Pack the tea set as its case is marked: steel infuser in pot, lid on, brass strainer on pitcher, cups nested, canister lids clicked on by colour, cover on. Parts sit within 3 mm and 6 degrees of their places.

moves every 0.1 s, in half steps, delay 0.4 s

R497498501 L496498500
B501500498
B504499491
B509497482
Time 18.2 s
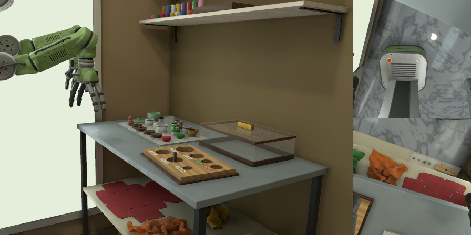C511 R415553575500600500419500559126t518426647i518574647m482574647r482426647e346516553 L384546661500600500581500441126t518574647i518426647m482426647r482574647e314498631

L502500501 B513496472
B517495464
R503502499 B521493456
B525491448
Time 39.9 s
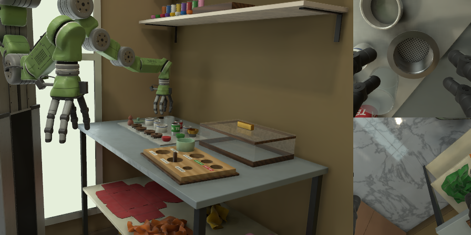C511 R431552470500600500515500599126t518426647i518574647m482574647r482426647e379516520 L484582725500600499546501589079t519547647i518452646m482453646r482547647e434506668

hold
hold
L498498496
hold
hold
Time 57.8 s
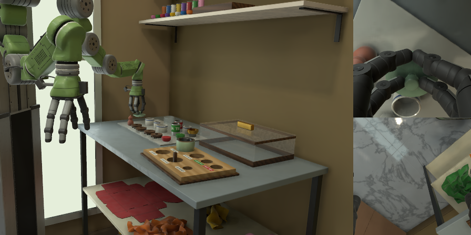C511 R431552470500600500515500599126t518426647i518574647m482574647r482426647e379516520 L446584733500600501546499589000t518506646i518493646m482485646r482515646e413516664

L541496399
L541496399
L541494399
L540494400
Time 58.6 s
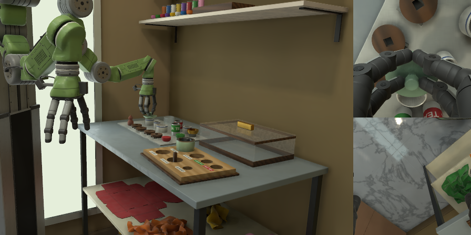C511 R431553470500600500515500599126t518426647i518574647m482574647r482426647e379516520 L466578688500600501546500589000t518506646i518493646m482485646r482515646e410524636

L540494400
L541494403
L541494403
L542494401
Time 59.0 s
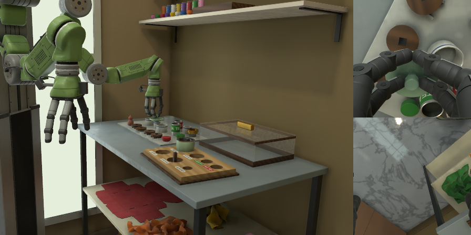C511 R431553469500600500515500599126t518426647i518574647m482574647r482426647e379516520 L476577667499600501546500589000t518506646i518493646m482485646r482515646e410525629

L540494400
L539492402
L539492402
L542492401
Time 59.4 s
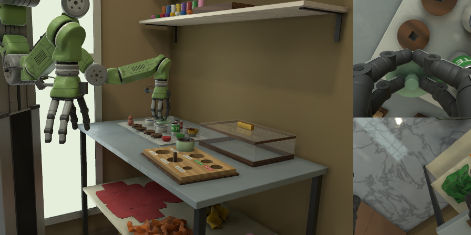C511 R431553469500600500515500599126t518426647i518574647m482574647r482426647e379516520 L485577648499600501546500589000t518506646i518493646m482485646r482515646e412526626

L542494401
L541496403
L540498405
L540502407
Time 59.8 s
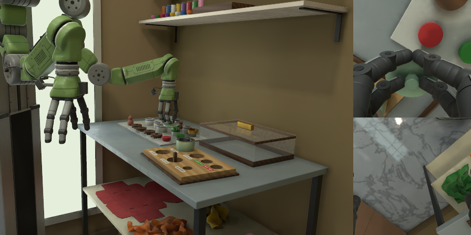C511 R431553469500600500515500599126t518426647i518574647m482574647r482426647e379516520 L494575627499600500546500589000t518506646i518493646m482485646r482515646e417525622

L535506416
L525512440
L514516466
L506512487
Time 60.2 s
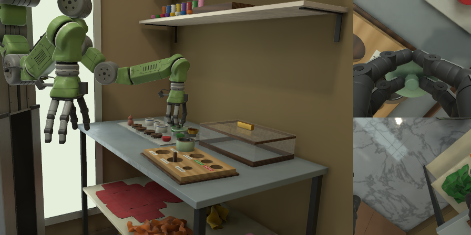C511 R431553469500600500515500599126t518426647i518574647m482574647r482426647e379516520 L504575606499600500546500589000t518506646i518493646m482485646r482515646e427523616

hold
hold
hold
hold
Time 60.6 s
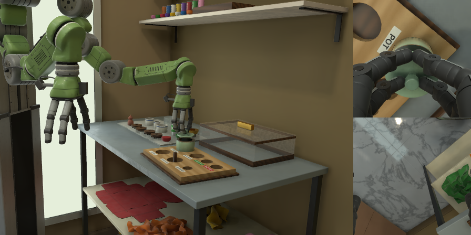C511 R431553469500600500515500599126t518426647i518574647m482574647r482426647e379516520 L509578594499600500546500589000t518506646i518493646m482485646r482515646e434521611

hold
hold
L498498503
hold
hold
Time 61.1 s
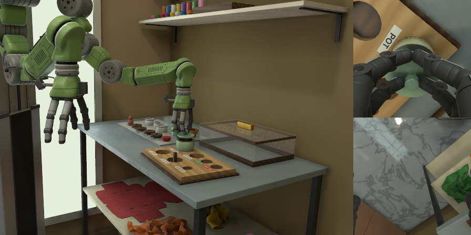C511 R431553469500600500515500599126t518426647i518574647m482574647r482426647e379516520 L509579594500600500546500589000t518506646i518493646m482485646r482515646e434521611

hold
hold
L498500499
L497504501
L499506502
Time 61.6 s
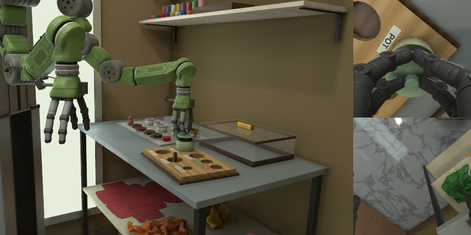C511 R431553469500600500515500599126t518426647i518574647m482574647r482426647e379516520 L509579594500600500546500589000t518506646i518493646m482485646r482515646e434521611

L499508502
L499508502
L497508501
L497508501
L497510501
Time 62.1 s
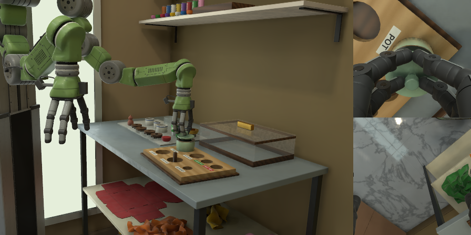C511 R431553469500600500515500599126t518426647i518574647m482574647r482426647e379516520 L509580594500600500546500589000t518506646i518493646m482485646r482515646e434521611

hold
L499502502
hold
L497498501
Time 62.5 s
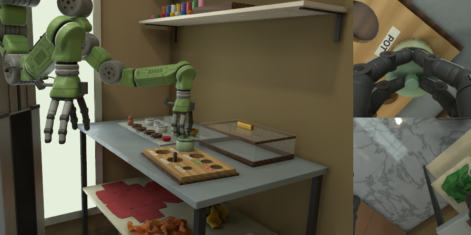C511 R431553469500600500515500599126t518426647i518574647m482574647r482426647e379516520 L509583594500600500546500589000t518506646i518493646m482485646r482515646e434522611

L497498501
Lt500499500i500501499m500503499r500496499
Lt500506500i500494500m500499499r500501499
Lt500514501i500487501m500494500r500506500
Lt500515501i500485501m500493500r500507500
Lm500494501r500506501
hold
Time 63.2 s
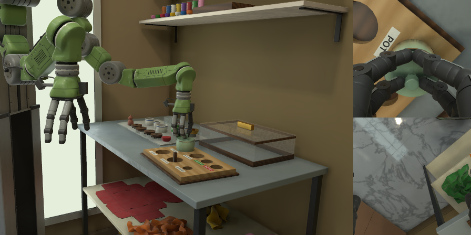C511 R431553469500600500515500599126t518426647i518574647m482574647r482426647e379516520 L509583594500600500546500589000t518508646i518492646m482484646r482516646e434522611

hold
Lm500499500
L499490502
L499476502
